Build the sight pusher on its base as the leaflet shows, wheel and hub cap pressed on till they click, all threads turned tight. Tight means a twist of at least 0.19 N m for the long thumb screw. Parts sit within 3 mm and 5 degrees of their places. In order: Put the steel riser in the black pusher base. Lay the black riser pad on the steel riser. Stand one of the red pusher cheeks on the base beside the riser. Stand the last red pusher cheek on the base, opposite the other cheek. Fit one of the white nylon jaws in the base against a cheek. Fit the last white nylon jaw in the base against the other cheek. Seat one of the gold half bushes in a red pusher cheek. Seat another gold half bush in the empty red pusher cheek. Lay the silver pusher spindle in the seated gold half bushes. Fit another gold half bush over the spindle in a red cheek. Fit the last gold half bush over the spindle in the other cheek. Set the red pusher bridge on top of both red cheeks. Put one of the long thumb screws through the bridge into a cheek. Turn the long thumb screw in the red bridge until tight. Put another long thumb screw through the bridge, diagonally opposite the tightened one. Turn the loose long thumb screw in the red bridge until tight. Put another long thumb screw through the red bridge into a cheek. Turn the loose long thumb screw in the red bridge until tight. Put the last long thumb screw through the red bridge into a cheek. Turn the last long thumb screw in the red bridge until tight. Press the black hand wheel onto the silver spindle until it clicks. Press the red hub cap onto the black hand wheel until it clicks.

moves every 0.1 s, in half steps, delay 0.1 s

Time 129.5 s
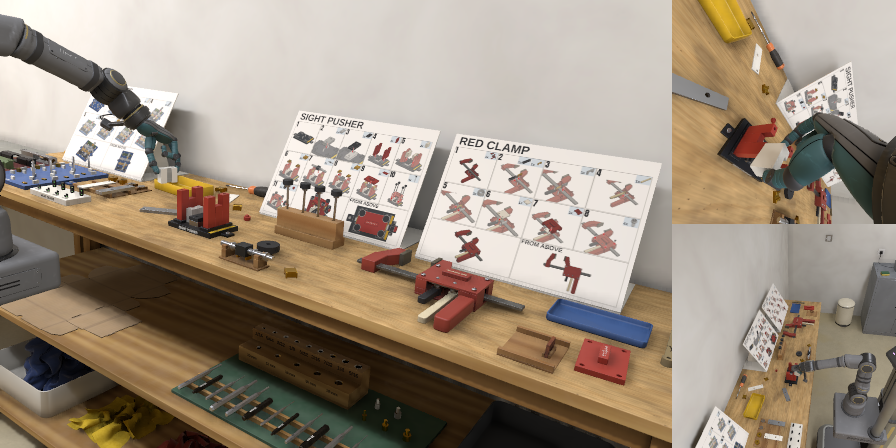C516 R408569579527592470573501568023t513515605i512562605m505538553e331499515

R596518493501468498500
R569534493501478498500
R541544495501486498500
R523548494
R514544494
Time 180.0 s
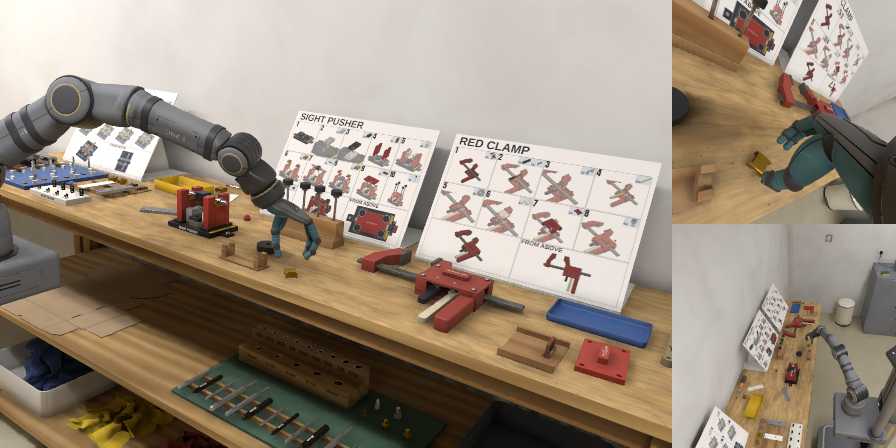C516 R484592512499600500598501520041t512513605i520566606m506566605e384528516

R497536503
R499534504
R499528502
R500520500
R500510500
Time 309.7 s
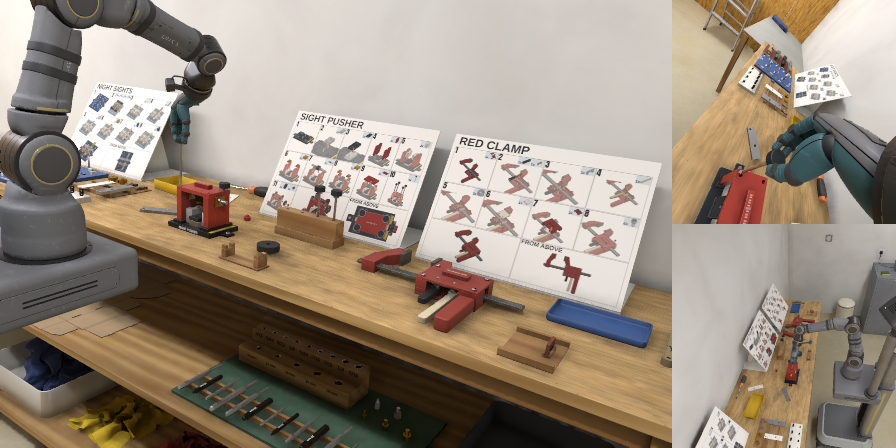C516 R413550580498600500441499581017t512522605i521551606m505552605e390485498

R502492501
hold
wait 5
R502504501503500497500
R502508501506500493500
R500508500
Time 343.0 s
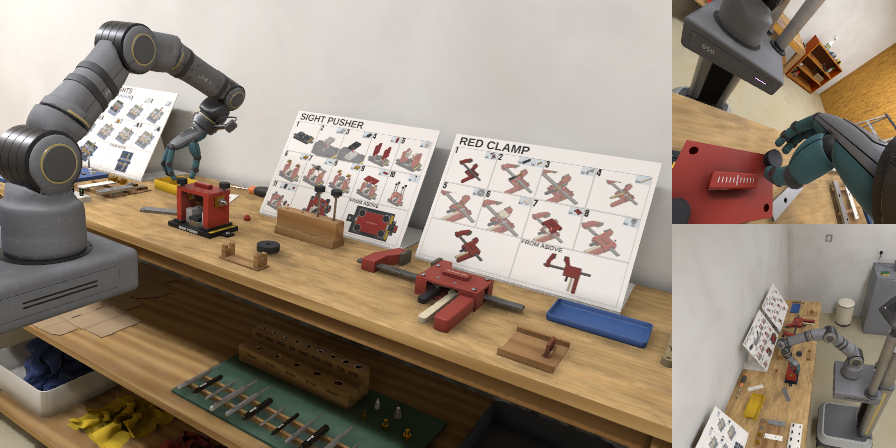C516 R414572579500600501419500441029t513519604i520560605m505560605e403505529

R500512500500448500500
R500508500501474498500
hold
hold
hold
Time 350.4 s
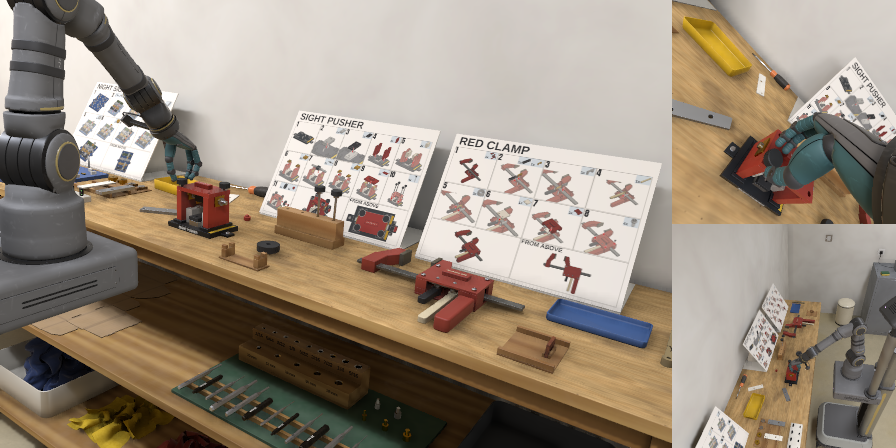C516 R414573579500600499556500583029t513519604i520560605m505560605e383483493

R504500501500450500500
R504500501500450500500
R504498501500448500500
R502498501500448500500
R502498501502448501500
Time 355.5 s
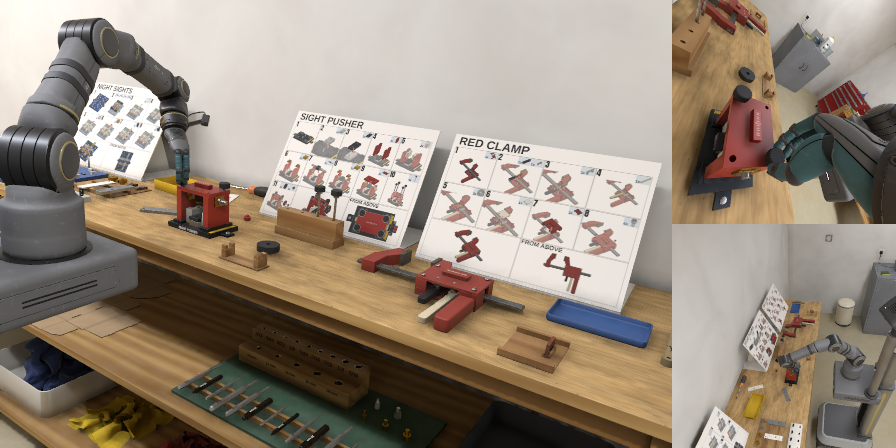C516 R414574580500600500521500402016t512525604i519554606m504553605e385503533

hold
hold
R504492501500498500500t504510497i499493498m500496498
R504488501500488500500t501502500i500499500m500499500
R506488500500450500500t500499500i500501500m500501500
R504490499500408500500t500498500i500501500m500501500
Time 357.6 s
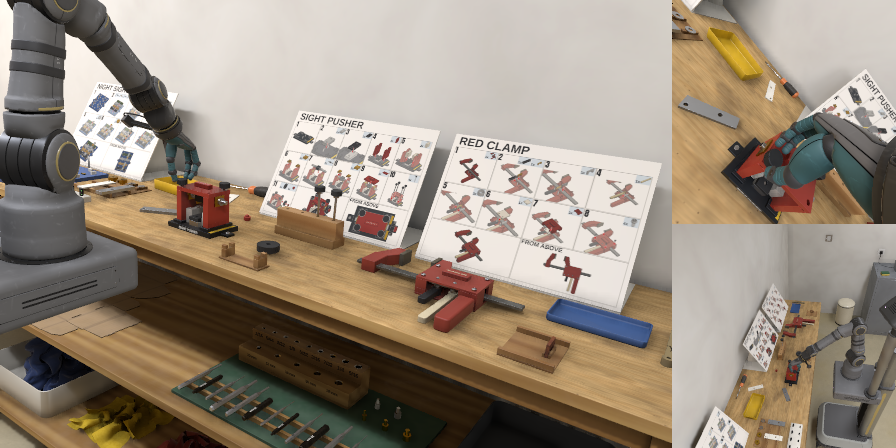C516 R413573579500600499548501588028t512519604i520560606m505560605e383483493

R502500501501448498500
R502500501500448500500
R502498501499436502500
R501498502499416502500
R501498502502394501500
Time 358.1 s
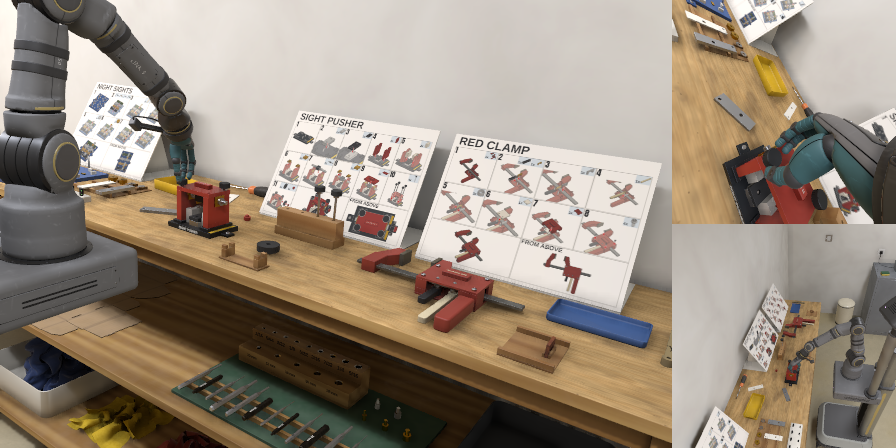C516 R414573579501600499509501600028t512519604i520560606m505560605e384484495

R501498502502378501500
R502498501502370501500
R500500500499366502500
R501502498499366502500e542550590
R501502498499366502500
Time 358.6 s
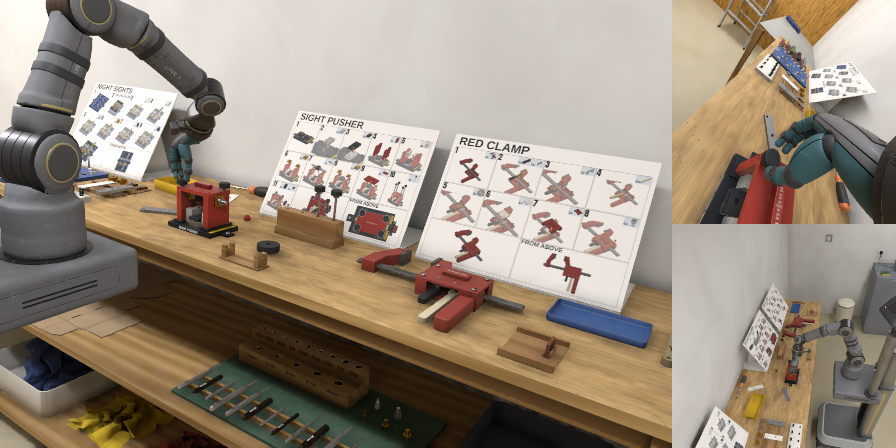C516 R414572580501600500428500569028t513519604i520560606m505560605e392489509

R502502499500366500500
R502500501498368499500
R502500501498368499500
R501500498498368499500
R501502498500376500500
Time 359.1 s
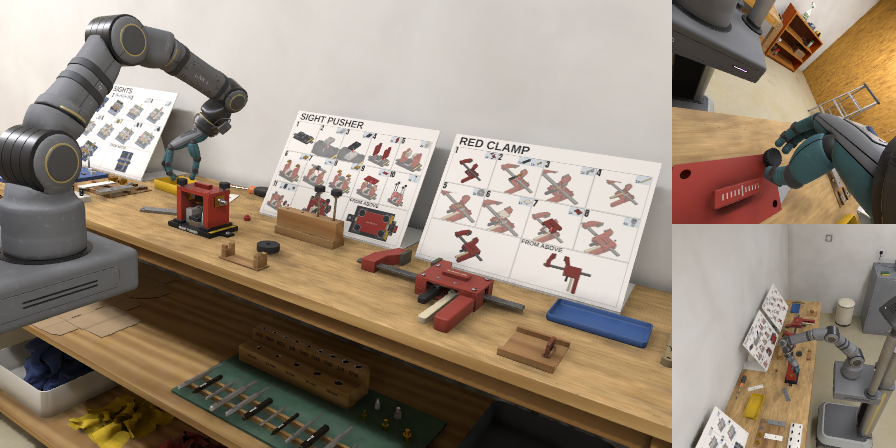C516 R414573580500600501404500473028t513519604i520560606m505560605e400501526

R499510498500404500500
R499514498500436500500
R499512498498468499500
hold
hold
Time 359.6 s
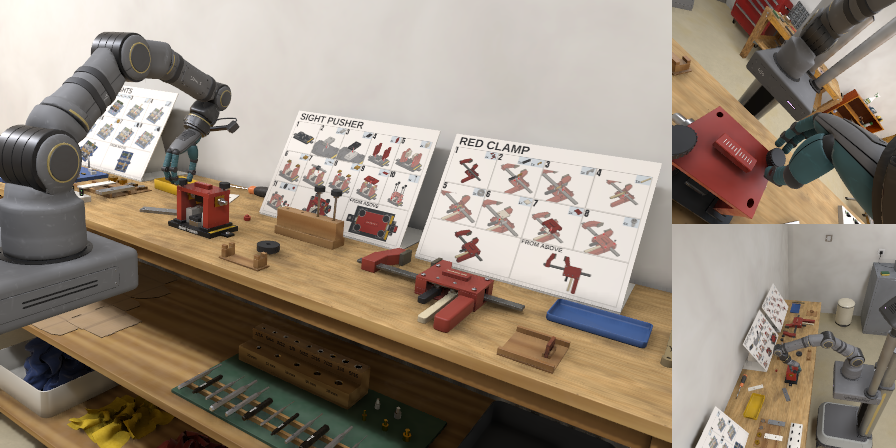C516 R414575579499600500442500419028t513519604i520560606m505560605e398507533

Rt500502500i500497499m500499500
Rt500505500i500493499m500495500
Rt500505500
Rt500505500m500495500
Rt500499500i500501500m500495500
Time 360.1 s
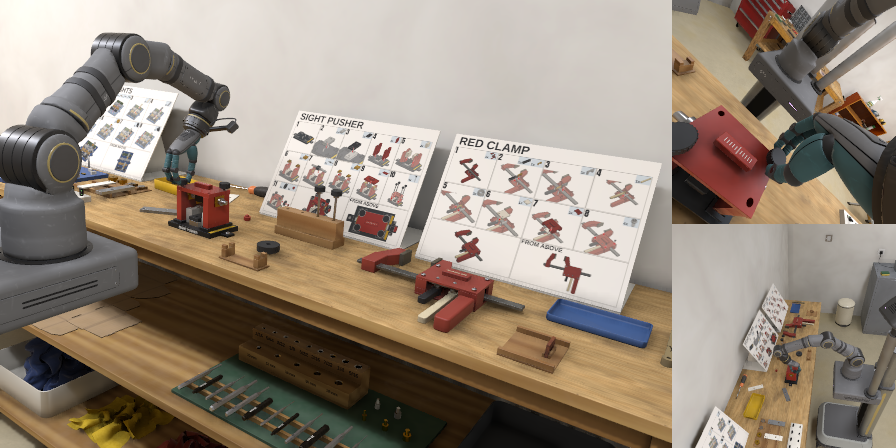C516 R414575579500600500442500418021t513522605i520555605m505556605e398507533

Rt500501500i501500500m500499500
Rt501514496i499494498m500495497
Rt502522493i499490497m500492496
Rt501515495i499494498m500494497
Rt502517494i499493498m500493497
Rt502520493i498491497m499491496
Rt502521493
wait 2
R501498498500542500500t503523491i499489497m500489496
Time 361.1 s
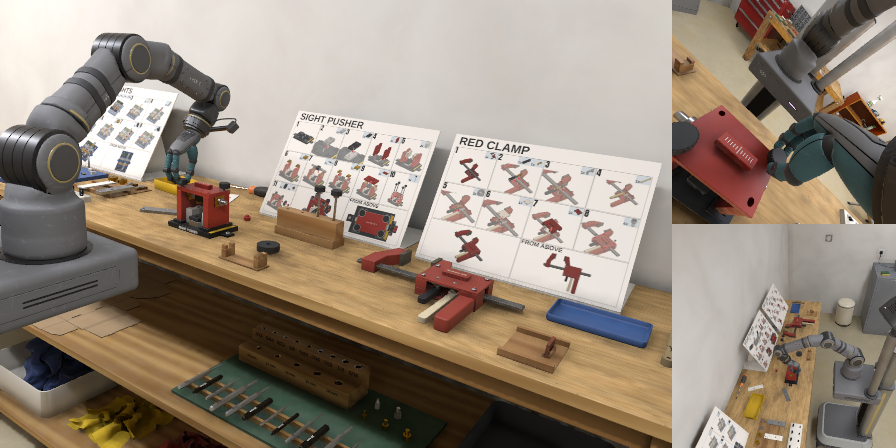C516 R414575579500600500442500418017t512525604i520554605m504554605e398507533

R501498498501584498500t503526489i498488496m500488495
R501498498502616501500t503529487i498486495m500487494
R501498498502622501500
R501498498502624501500e492450448
R500498500500624500500t505528487
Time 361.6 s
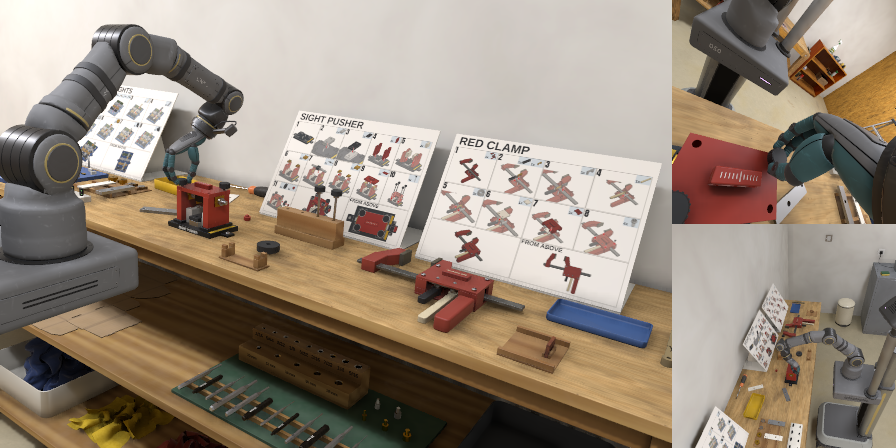C516 R414575579500600501407501464016t511525604i520553605m504554605e401502527

R500498500500624500500
R499498502500620500500
R502498501500604500500
R502498501500582500500t509528488m500485494
R502498501502550501500
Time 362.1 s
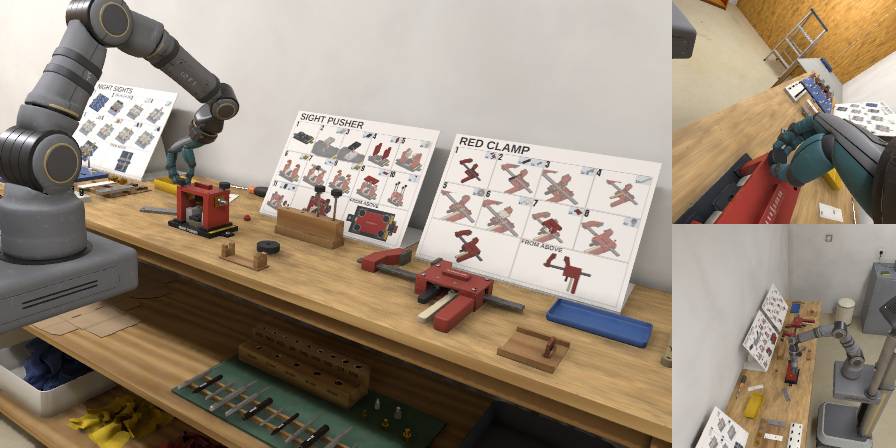C516 R414575579500600500419501558014t506526603i521552604m505554605e394490512

Rt513527488m499485493
R504498501500506500500
hold
Rt514527487
R502498501500502500500
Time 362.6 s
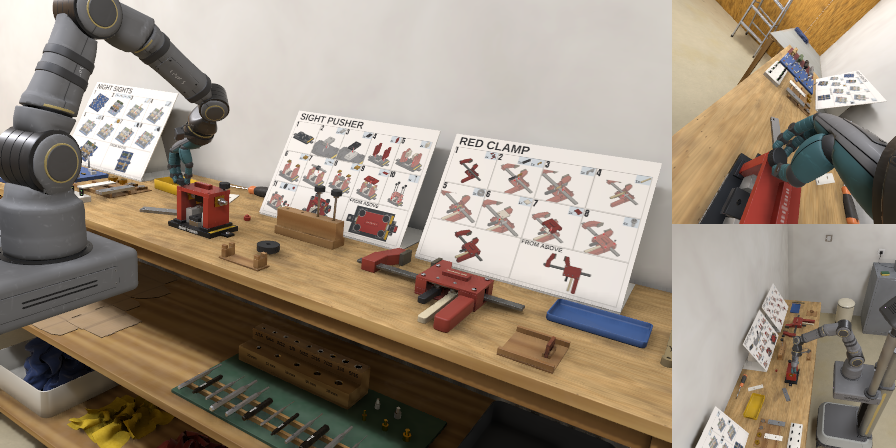C516 R414575579500600500428500570014t506526603i521552604m504554605e393489510

R502498501500514500500t515528487i496487495
R502498501500528500500
R502498501501538498500
R502498501501542498500
R502498501500544500500
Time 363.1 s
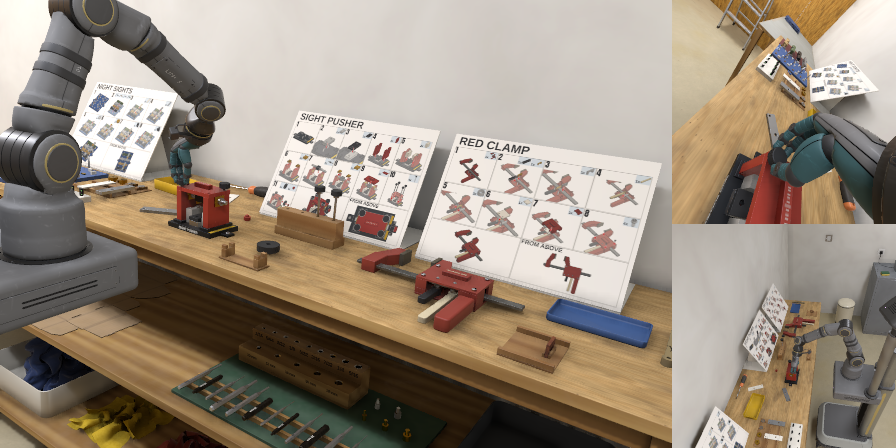C516 R414575579500600500438500579014t508526603i520553605m503553605e392488507

R502498501500540500500
R502498501500528500500t515528487i497485494
hold
R502498501500506500500
hold
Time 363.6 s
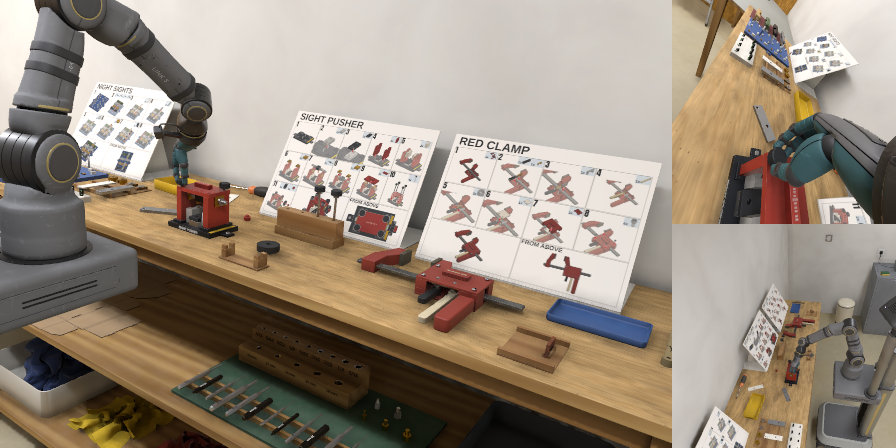C516 R414575579500600500459500591014t508526603i520553605m503553605e389486503

hold
R502498501500512500500t516528487
R502498501500524500500
R502498501500532500500
R502498501500534500500
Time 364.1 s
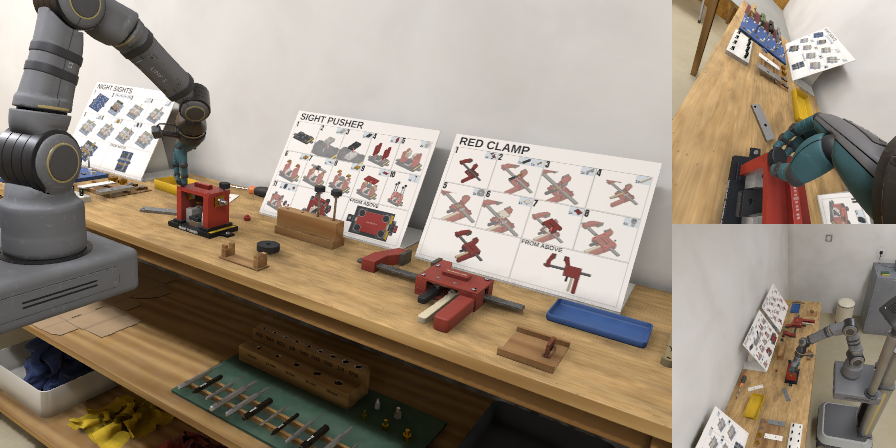C516 R414575579500600500464500593014t508526603i520553605m503553605e388485502

R502498501500534500500t517528487
R502498501500536500500
R502498501500536500500
R498498499500532500500t516529486i497483493m501489495
R498498499500522500500
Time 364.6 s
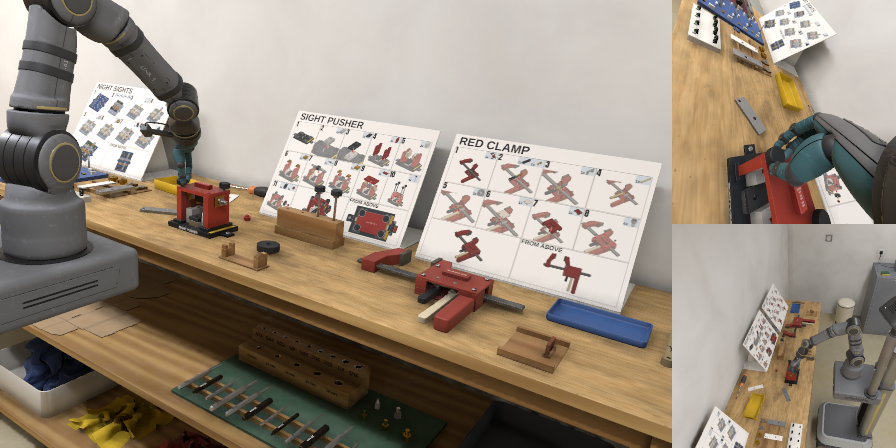C516 R414575579500600500489500599014t510526604i520554605m503550604e386484498

Rm501493497
hold
hold
R492498498498512499500
R492498498498522499500
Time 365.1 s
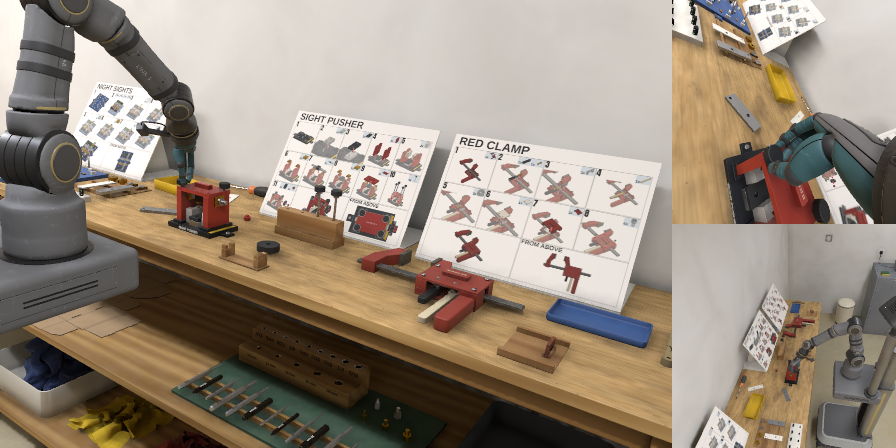C516 R415575579500600500499500600012t511526604i519554605m504548603e386484497

R492500498498532499500
R492500500499532502500
R490500499499532502500i499481492m500498499
R489500501499532502500
R489500501500532500500
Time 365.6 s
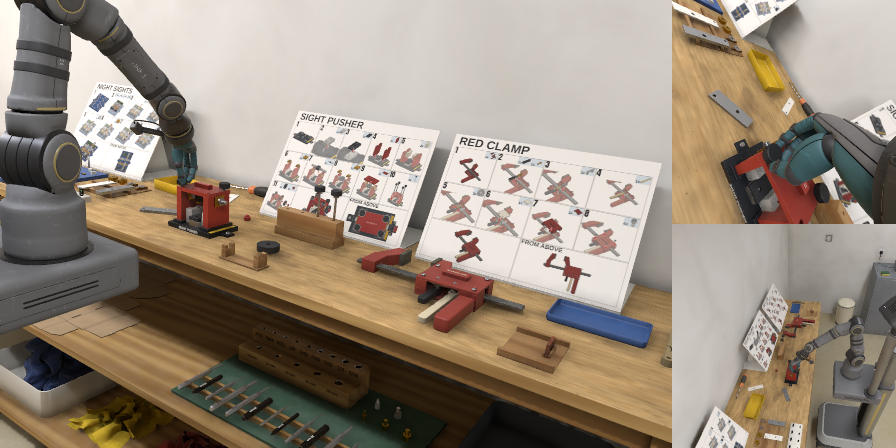C516 R416575579500600500522500598009t511528603i520555605m505545602e384484495

R487498502500530500500t515526487i496479491m500499500
R489498503500522500500
hold
Rt506525488i499485495m500495497
hold
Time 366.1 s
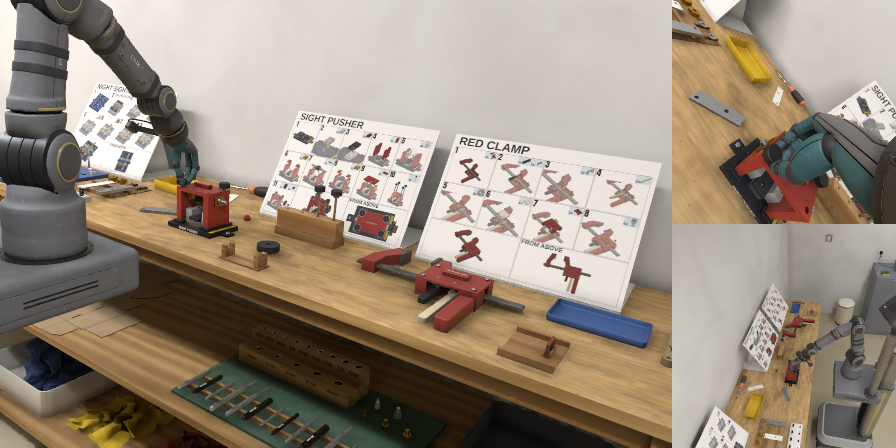C516 R415575579500600500539500592009t509529603i519555605m504545602e383483494

hold
R491498503498498499500t508519493i498486496m500494498
Rt503506499i498495499m500498499
Rt501498501i499501500m500501500
Rt501498500i499502500m500502500
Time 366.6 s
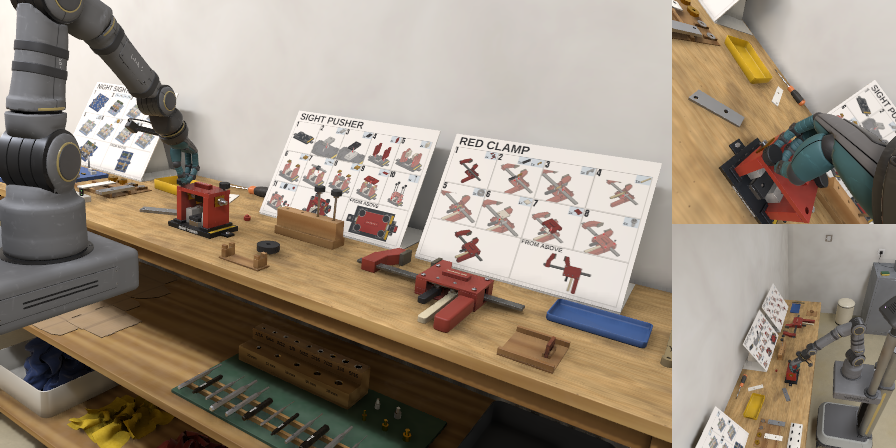C516 R415575579500600500539500592007t506530602i520555605m504545602e383483494

Rt502498500i500502500m500503500
Rt502497500i500502500m500503500
Rt503492501i500505500m500508501
Rt505489501i500506500m501513502
Rt505491501m501515503
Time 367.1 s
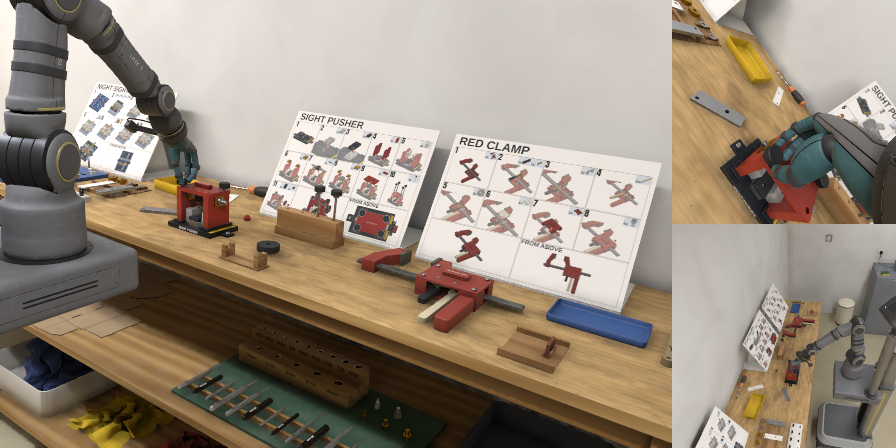C516 R414574579500600500539500592019t507524603i520560605m504551603e383483494

Rt504495501i500501500m502511502
Rt502499501i500498500m501503501
hold
Rm500498500
Rt501501500
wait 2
R500490500t500494500i500506500m500505500
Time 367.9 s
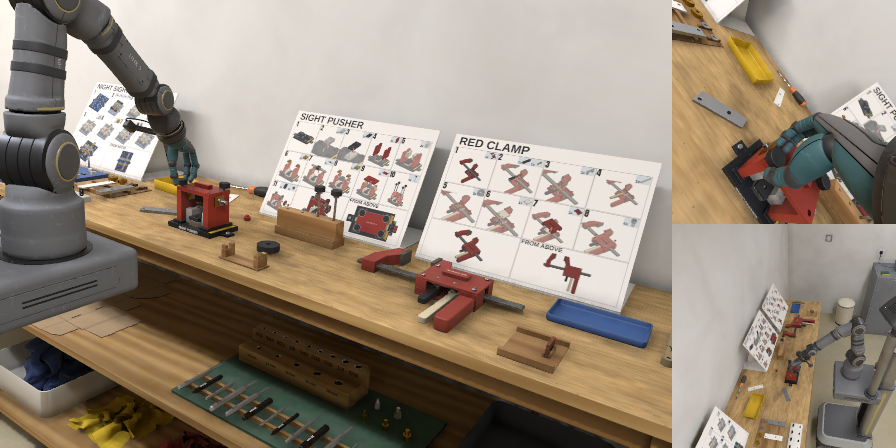C516 R414575579501600500538500592031t513518604i520561605m505561605e383483494

R502478499
R512458501500504500500
R529446502500506500500
R558450507500510500500
R587464509500510500500
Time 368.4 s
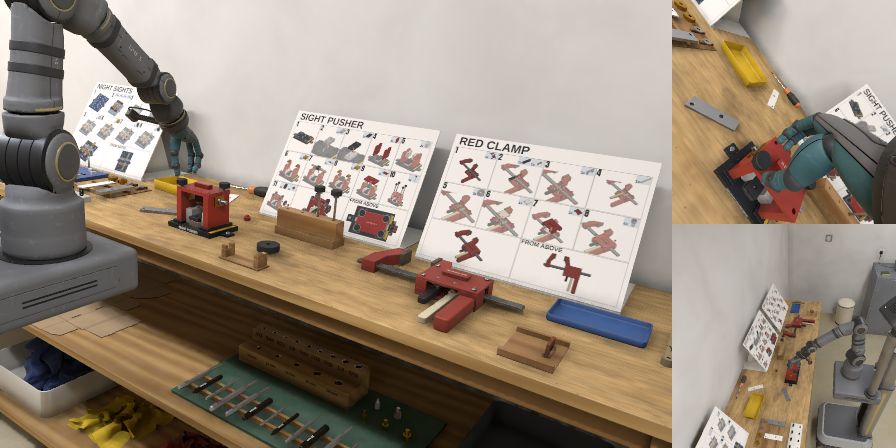C516 R417567579501600500540500592042t512512604i520567605m505566605e383483491

R615482513500510500500
R630494513500510500500
R638500512500510500500
R639500510500510500500
R637498501501508498500
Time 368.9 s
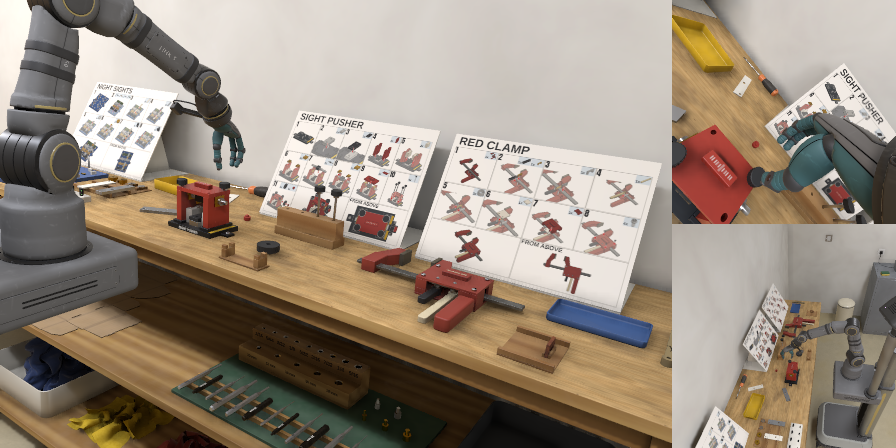C516 R446564582500600499548501588042t512512604i520567605m505566605e390486503

R634494490502506499500
R633492474502506499500
R632488464500506500500
R629488457500506500500e557532525
R628488456501506498500
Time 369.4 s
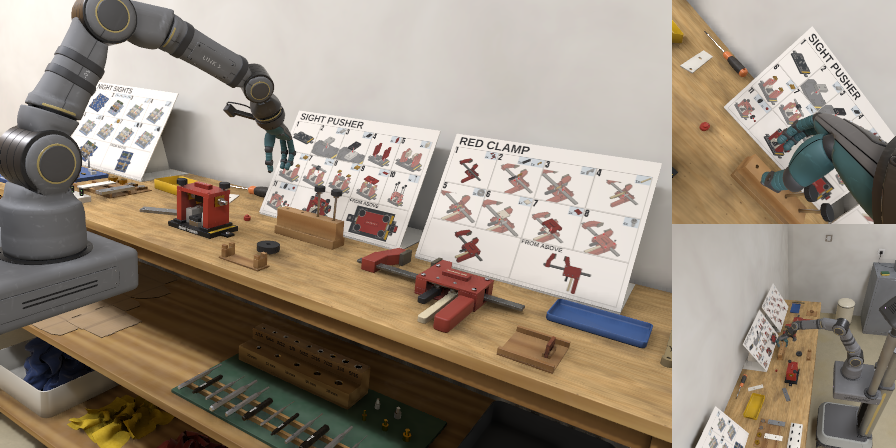C516 R472563578500600499552501586042t512512604i520567605m505566605e400491510

R616494461501506498500
R599500467501506498500
R568508476
R539510487500504500500
hold
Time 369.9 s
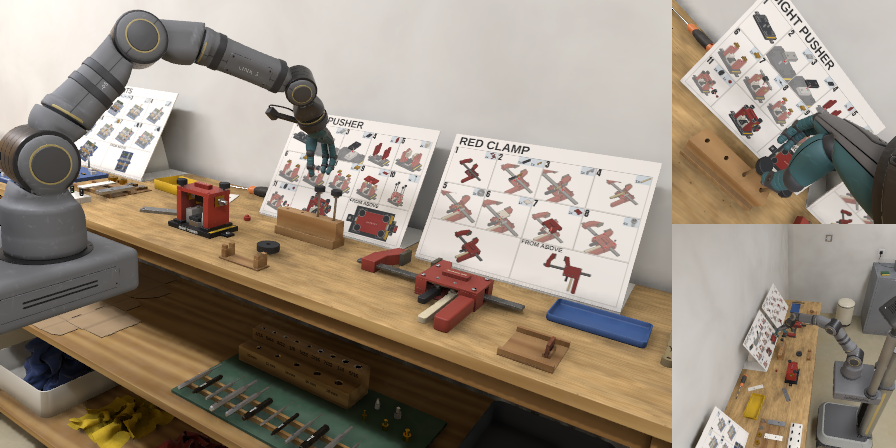C516 R495563570500600499555501583042t512512604i520567605m505566605e413500514

R504502499
hold
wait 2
R500506500
R498512499502500499500
R498520499
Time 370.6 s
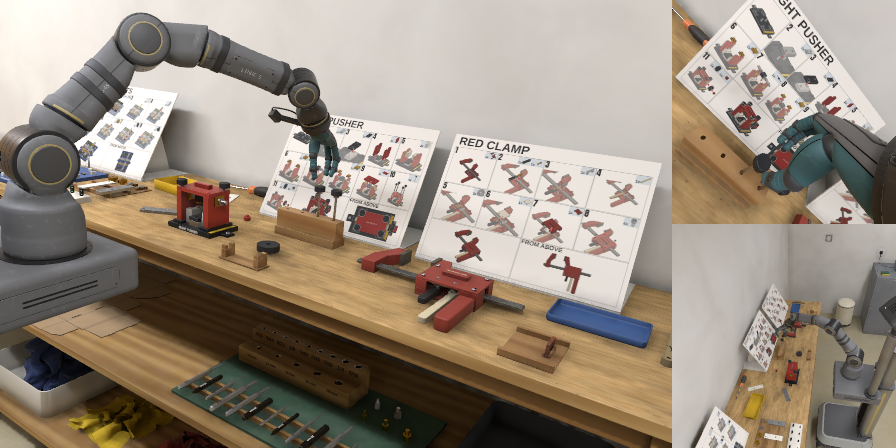C516 R495564569500600499556500583042t512512604i520567605m505566605e414500514

R498526499
R498530499
R498528499
R500522500
R500514500
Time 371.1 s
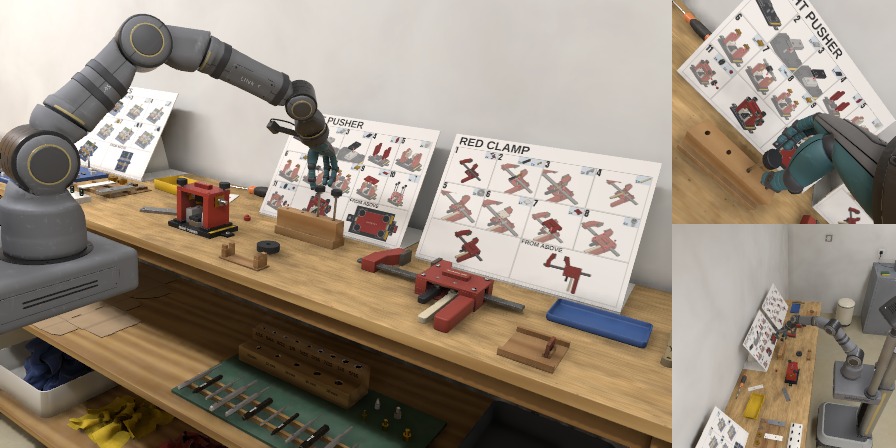C516 R495569569500600500556500583042t512512604i520567605m505566605e414500514

hold
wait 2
Rt500503500i500497500m500498500
Rt500506500i500495500m500496500
Rm500496500
Rt500505500i500495500m500496500
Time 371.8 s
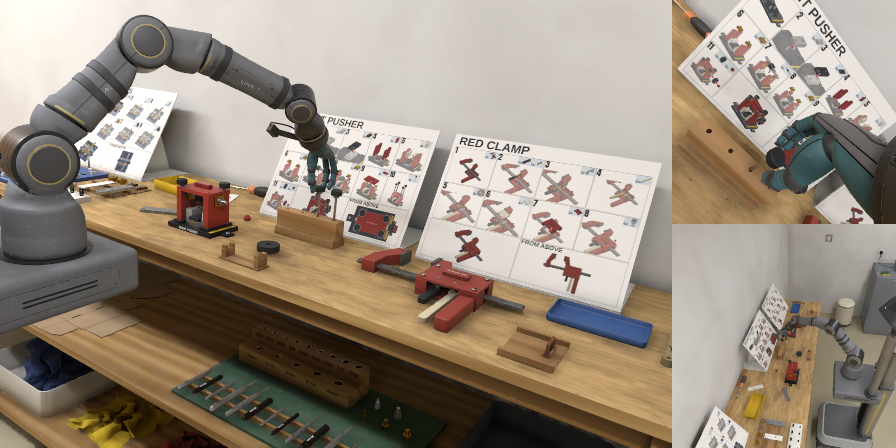C516 R495571569501600500556500583037t512514605i520564605m505564605e415501514

Rt500504500i500495500m500496500
Rt500504500i500495500m500496500
Rt500504500i500495500m500496500
Rt500504500i500495500m500496500
Rt500505500i500495500m500496500
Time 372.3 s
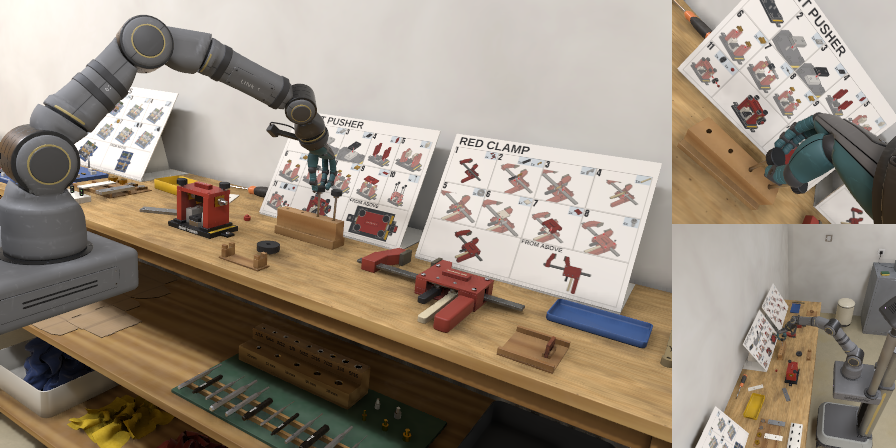C516 R495571569501600500556500583024t513521605i520557605m505558605e415501514

Rt500499500m500496500
Rt500499500i500500499m500496501
Rm500495500
Rm500497500
Rt501507499i500496500m500499499
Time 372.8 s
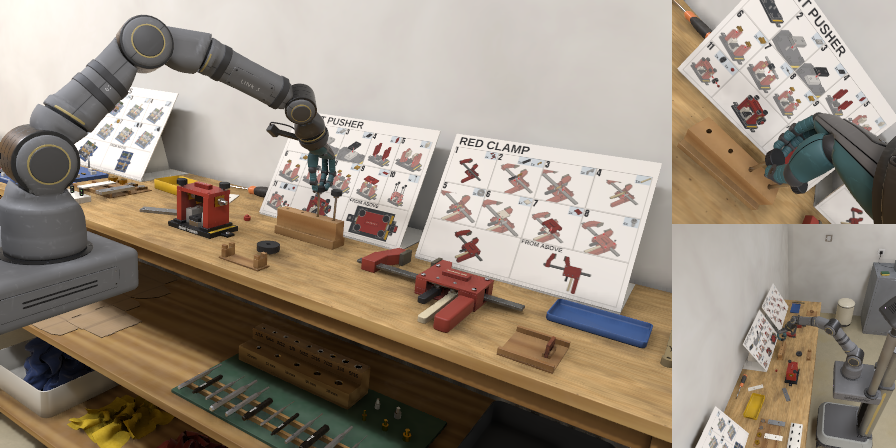C516 R495571569501600500556500583021t512520605i520554605m505553606e415501514

Rt501511497i500494499m500498498
hold
Rt500510498i499495499m500496498
R500492500
R500480500
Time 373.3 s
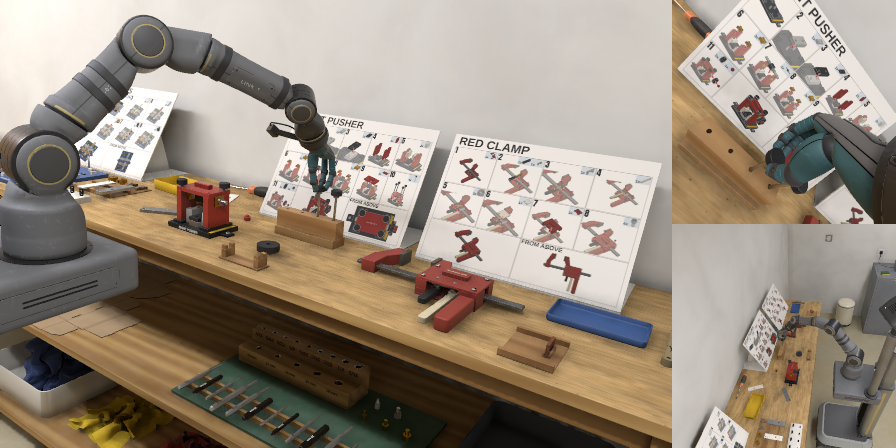C516 R495571569500600500556500583018t512523604i520553605m506553605e415501514

R500458500
R498440499
R486424498500494500500
R473416498500486500500
R455410497500474500500
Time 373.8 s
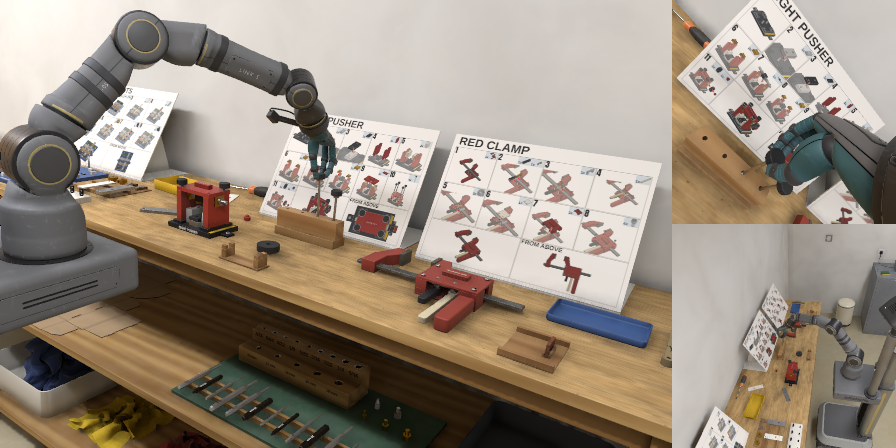C516 R494561569501600500555499583018t512523605i520553606m506553605e413498513

R440414497500464500500t502510497i499494498
R428430496499458502500t502512497i499493498m499495498
R424452496499456502500t502513497m499494498
R421474498499456502500t501513496i499492498
R422490496499456502500
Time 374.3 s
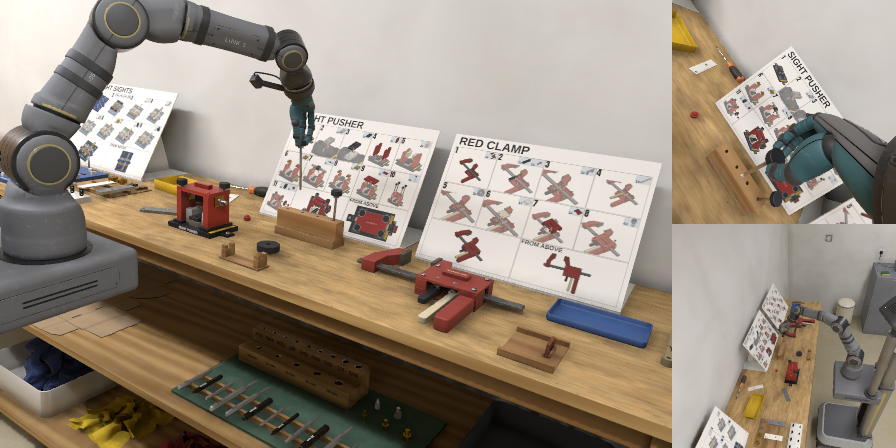C516 R481544569501600500532499595017t513523605i520553605m505553605e406492506

R422498496499456502500
R424500496499456502500
R424500496499456502500
R424500496500456500500
R424500496500456500500
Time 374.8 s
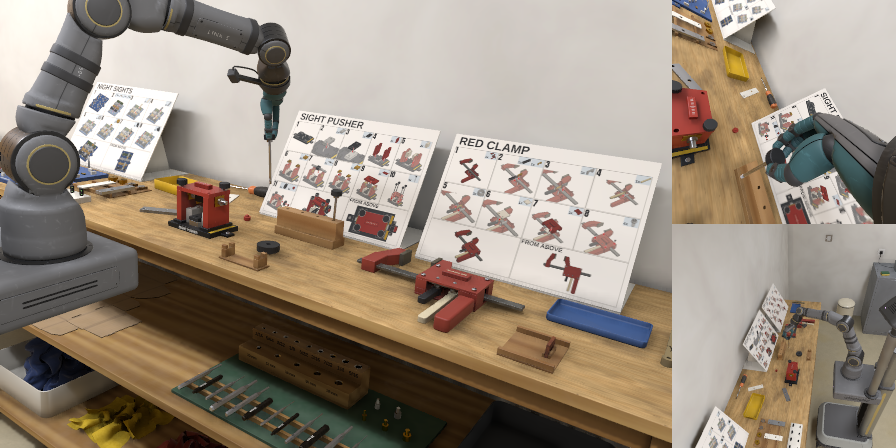C516 R463543568500600500499500600017t512523604i521553606m505552605e400488501

R421500498499456502500
R423502498499456502500
R424504496499456502500
R424508496499456502500
R426512497499458502500
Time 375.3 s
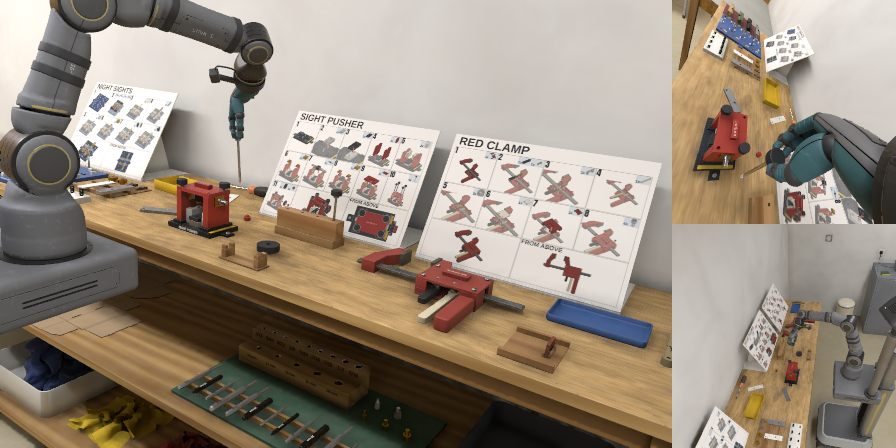C516 R446544568500600501465500594017t512523604i521553606m505552605e395486498

R436518498499464502500
R451522498500472500500t501511497m500496498
R471522498500482500500t501509498i498494498m500497499
R485518500
hold
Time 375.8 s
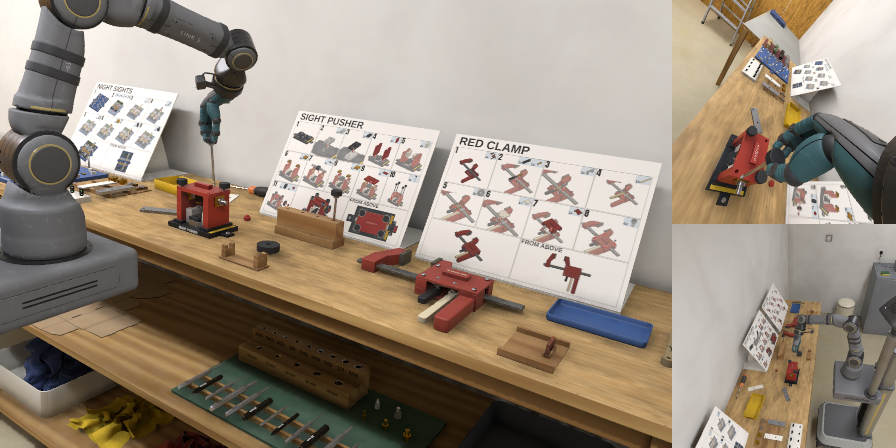C516 R433548567500600501442500582017t512523604i520553606m505553605e393485497

R500504500
hold
hold
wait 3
R501504502500500508500
R503506505498498514500
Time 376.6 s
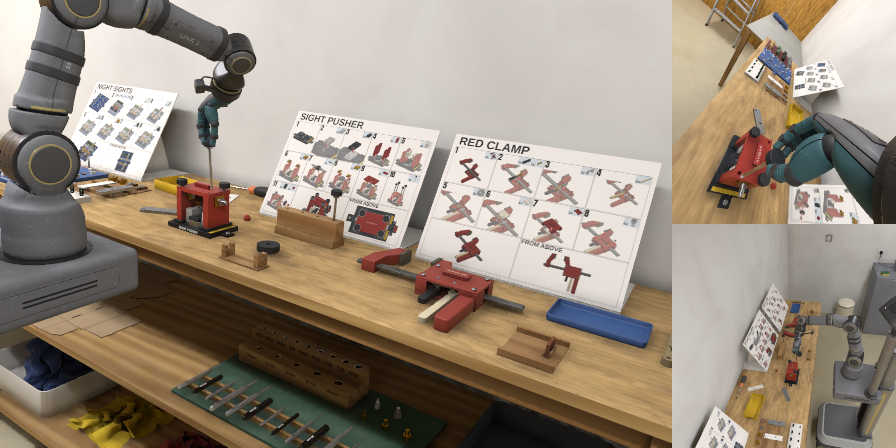C516 R432549567500600501442500581018t512523604i520553606m505553605e393485497

R503508505498500514500
R503506503
hold
R501502498
hold
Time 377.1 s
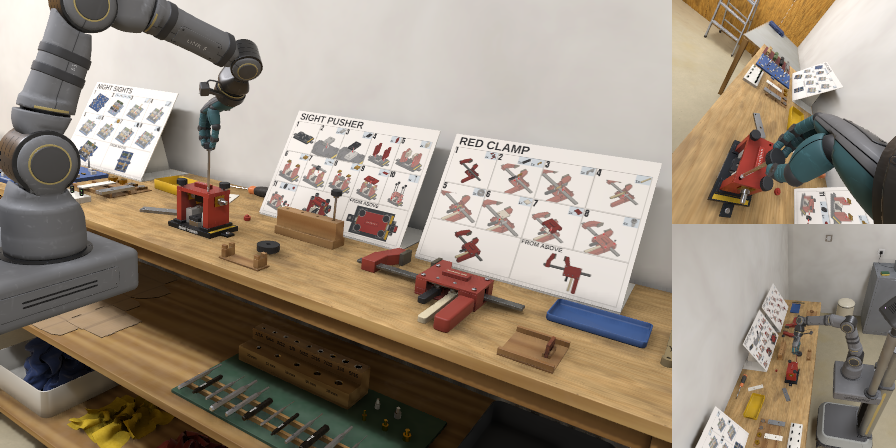C516 R432550568493600500442496581018t512523604i520553606m505553605e395486499

hold
R502500501
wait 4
R502500501
R502502501
R502506501
R502508501
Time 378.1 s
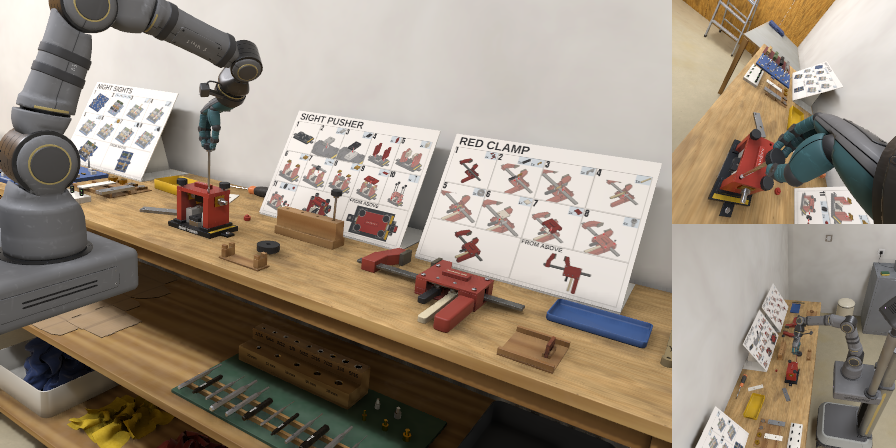C516 R432551568493600500442496581018t512523604i520553606m505553605e396486499

R502508501
R502506501
hold
hold
hold
R501500498
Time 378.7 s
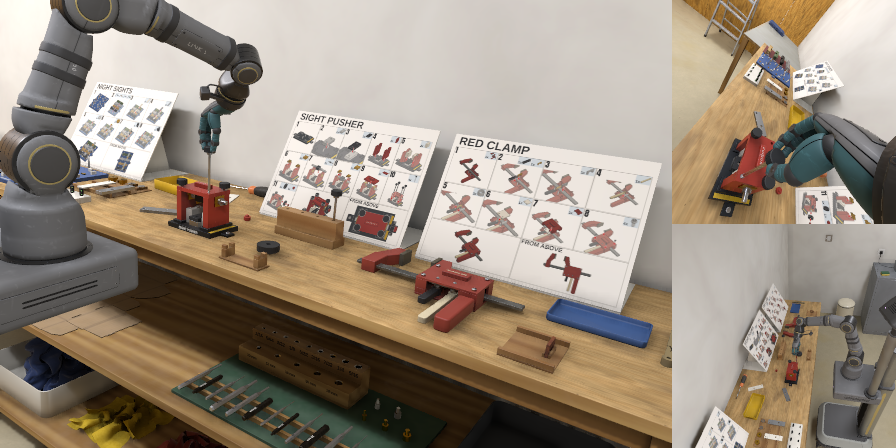C516 R432552568493600500442496581018t512523604i520553606m505553605e396486500

R501502498t500509498m501497499
R501506498
R500508500
R500510500
R500508500
R502506501
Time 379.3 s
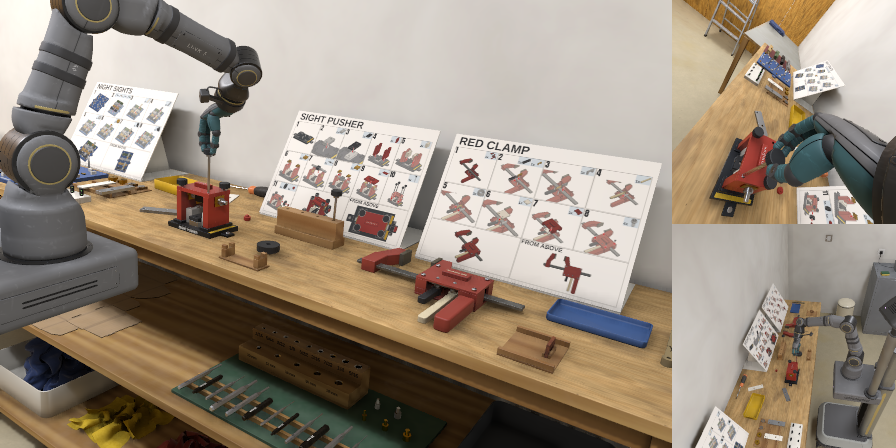C516 R432554568493600500442496581018t512522604i520553605m506553605e396486500

hold
hold
hold
R500504500500492500500
R500508500500482500500
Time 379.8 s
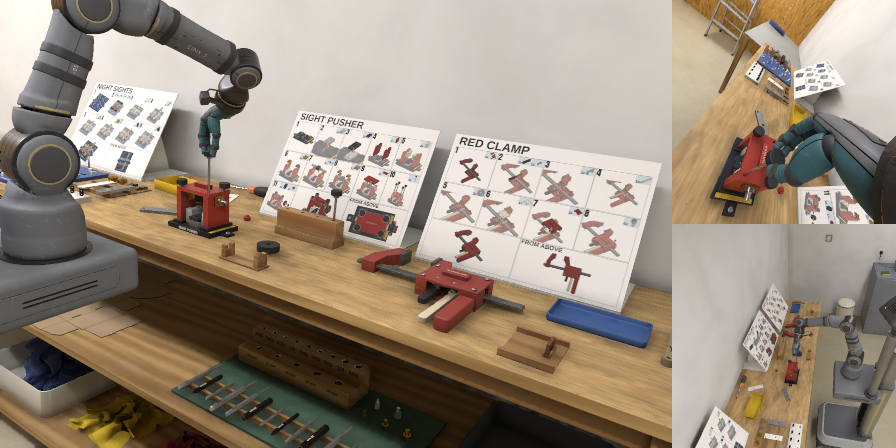C516 R432555568493600500442496581018t512522604i520553605m506553605e396487500

R500516500500470500500
R500520500502462501500
R500524500502458501500
R500526500501456498500t502509498
R500524500501456498500
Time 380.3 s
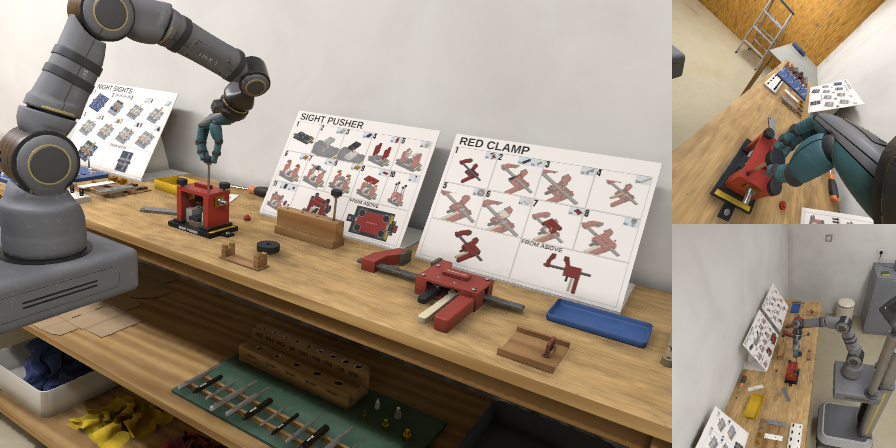C516 R432559567493600498421496561018t512522604i520553605m506553605e402490505

R500522500500454500500
R500520500500454500500
R500520500500454500500
R500520500500456500500e516522532
R500518500500456500500e513524533
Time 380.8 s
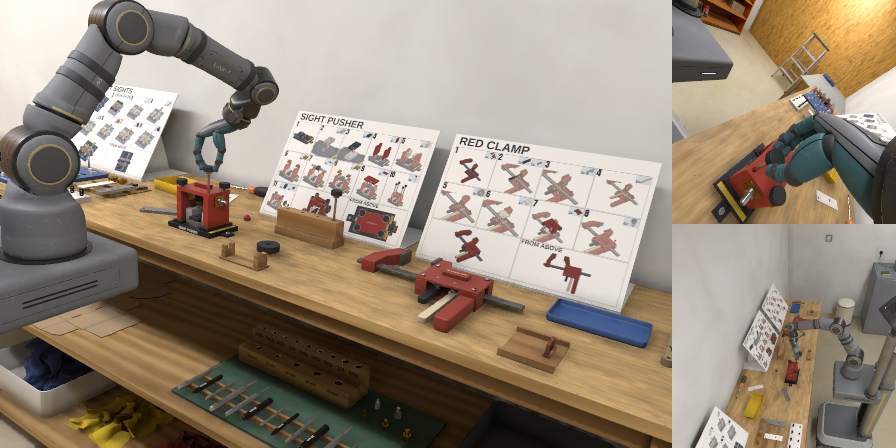C516 R432564567495600497406496533018t512522605i520553605m506553605e406494510

R501518498500456500500
R501518498500456500500
R500518500500456500500
R500518500500456500500
R500516500500454500500
